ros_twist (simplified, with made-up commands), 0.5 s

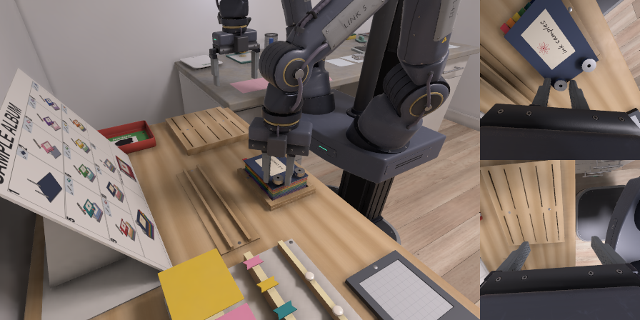R 374 -120 167, 0 0 -100, -100 -1 0, 110. L 451 212 63, 0 0 -100, -73 69 0, 33. Base. Camera 722 581 413, -37 -74 -56, -89 46 -2

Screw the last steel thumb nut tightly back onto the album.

right_twist: {linear: {x: 0.000, y: 0.000, z: 0.000}, angular: {x: 0.00, y: 0.00, z: 0.00}}
right_gripper: {position: 0.110}
left_twist: {linear: {x: 0.000, y: -0.001, z: 0.000}, angular: {x: 0.00, y: 0.01, z: 2.10}}
left_gripper: {position: 0.032}
cmd_vel: {linear: {x: 0.000, y: 0.000}, angular: {z: 0.000}}
